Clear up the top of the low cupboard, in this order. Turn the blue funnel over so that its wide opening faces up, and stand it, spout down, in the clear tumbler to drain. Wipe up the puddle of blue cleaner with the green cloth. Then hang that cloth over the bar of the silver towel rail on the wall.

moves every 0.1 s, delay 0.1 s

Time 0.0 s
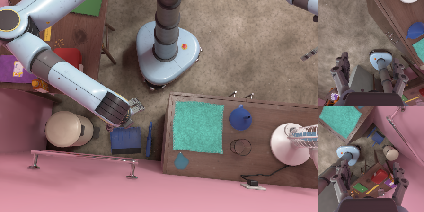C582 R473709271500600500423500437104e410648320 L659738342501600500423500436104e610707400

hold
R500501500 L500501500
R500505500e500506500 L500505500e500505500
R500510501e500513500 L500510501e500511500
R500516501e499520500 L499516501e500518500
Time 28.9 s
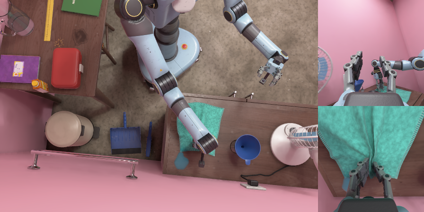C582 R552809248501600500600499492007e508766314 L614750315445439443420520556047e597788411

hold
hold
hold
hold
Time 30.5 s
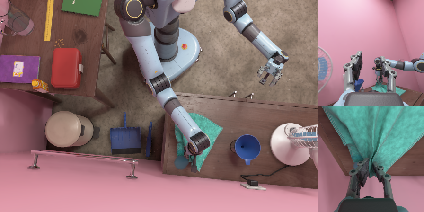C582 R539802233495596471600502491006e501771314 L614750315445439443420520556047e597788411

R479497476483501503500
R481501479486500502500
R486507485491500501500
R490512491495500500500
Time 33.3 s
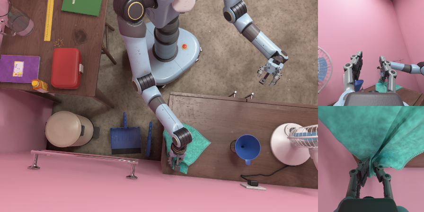C582 R522806224491586449599503488007e484781318 L614750315445439443420520556047e596788411

R542502498
R538502505
R530502513
R516502517
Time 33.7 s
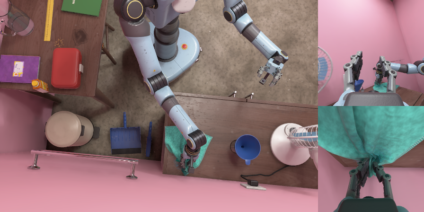C582 R537806223491586449599504488007e498776317 L614750315445439443420520556047e596788411

R501502520
R485502519
R471502516
R462502510
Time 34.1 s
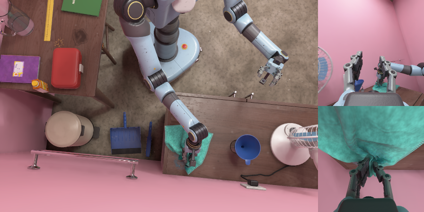C582 R536806230492585449599503489006e498781322 L614750315445439443420520556047e597788411

R458502503
R462503496
R470503490
R484503485
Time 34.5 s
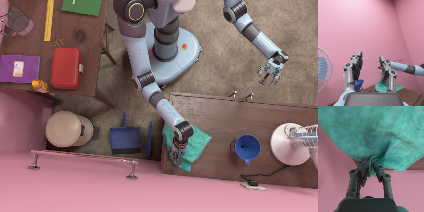C582 R522806231492585449599503489006e484785322 L614750315445439443420520556047e597788411

R499503482
R515503482
R529503484
R538503490
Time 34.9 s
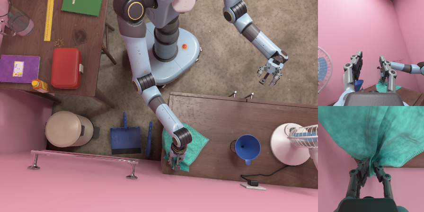C582 R522806224491586449599503488007e484781318 L614750315445439443420520556047e596788411

R542502498
R539502506
R531502512
R516502517
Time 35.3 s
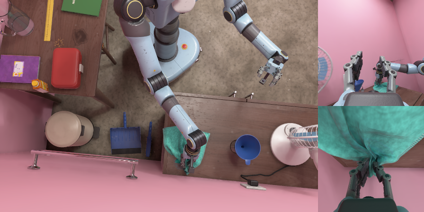C582 R537806223491586449599504489007e498776317 L614750315445439443420520556047e596788411

R500502520
R484502519
R471502516
R462502510
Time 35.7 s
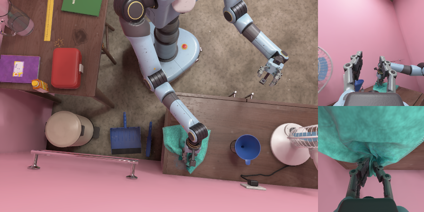C582 R536806230492585449599503489006e498781322 L614750315445439443420520556047e597788411

R458502504
R462503496
R470503489
R484502484
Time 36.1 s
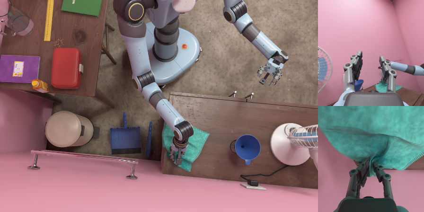C582 R522806231492585449599503489006e484785322 L614750315445439443420520556047e597788411

R499503482
R515503482
R529503485
R530503490
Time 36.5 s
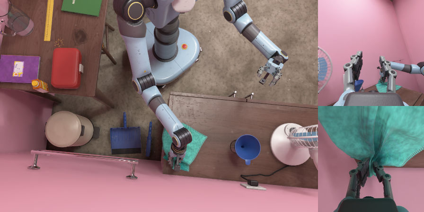C582 R522806224491586449599503488007e484781318 L614750315445439443420520556047e596788411

R518502496
R506502499
hold
hold
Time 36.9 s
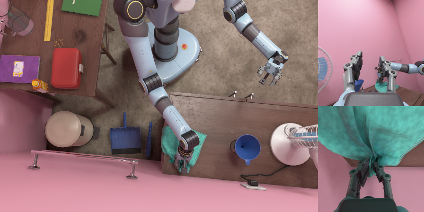C582 R528806222491586449599504489007e492778317 L614750315445439443420520556047e596788411

hold
hold
R498501501
R495499502
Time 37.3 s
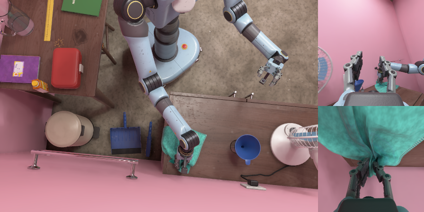C582 R529806222491586449599504489007e492778317 L614750315445439443420520556047e597788411

R489494503
R484489504
R480484504
R479482505
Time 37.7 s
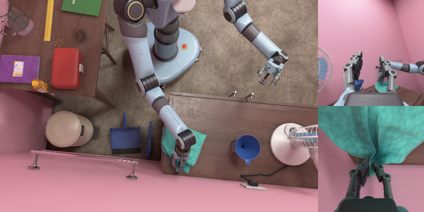C582 R524803223491586449599503489006e488779317 L614750315445439443420520556047e597788411

R481477507
R484472510
R488468512
R489465512500501500500
